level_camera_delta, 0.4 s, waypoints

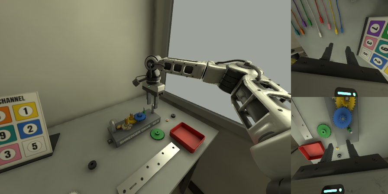R 35 272 434, 0 100 0, -61 0 79, 42. L -479 231 56, -1 100 -1, -24 0 97, 40. Base. Camera 413, 0 47 88, 100 0 0

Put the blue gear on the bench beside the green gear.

R435524480500500500500 L500500500 B500500500
